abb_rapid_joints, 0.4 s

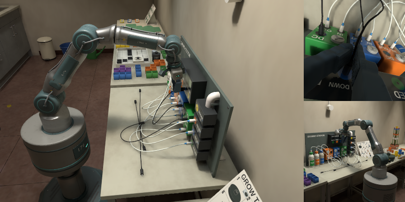R joints -16 32 68 7 72 -12, 659 204 265, 10 14 -98, -45 89 8, 4. Torso joints 85. Base. Camera 821 -759 849, -24 79 -56, 96 30 1
MoveAbsJ [-15.6,31.6,68.1,6.6,72.2,-12.3], vmax, fine, tool0;
g_MoveTo 4.5;
Set_torso [84.9];
Set_base [0.0,0.0,0.0];

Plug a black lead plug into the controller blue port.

MoveAbsJ [-15.6,31.4,68.4,6.5,71.7,-11.9], vmax, fine, tool0;
g_MoveTo 19.0;
Set_base [-0.1,0.0,0.0];
